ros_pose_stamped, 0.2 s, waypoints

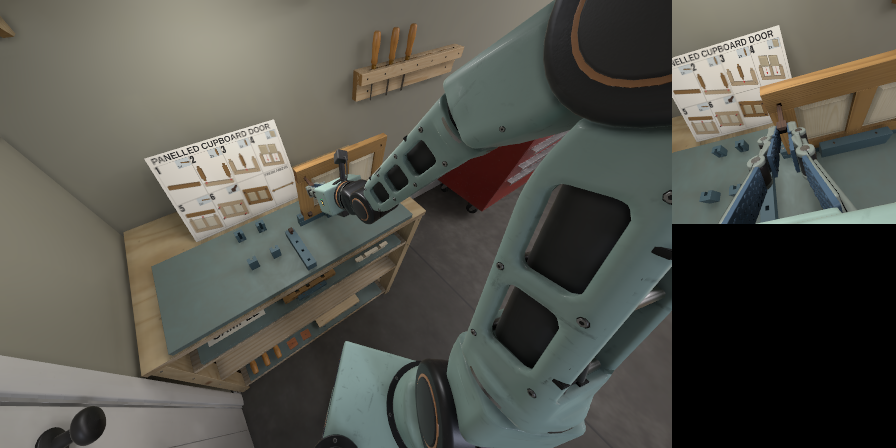R 451 337 1059, 55 62 -56, 75 -66 0, 13. Base. Camera -7 154 1524, 60 16 -79, 26 -97 0
pose: {position: {x: 0.4507, y: 0.3374, z: 1.0585}, orientation: {x: -0.805, y: -0.362, z: -0.429, w: 0.192}}
gripper: {position: 0.0128}
base: {forward: 0.0000, left: 0.0000, turn_left: 0.000}

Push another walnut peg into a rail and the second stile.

pose: {position: {x: 0.4545, y: 0.3425, z: 1.0585}, orientation: {x: -0.805, y: -0.362, z: -0.429, w: 0.192}}
gripper: {position: 0.0000}
base: {forward: -0.0002, left: 0.0001, turn_left: 0.000}
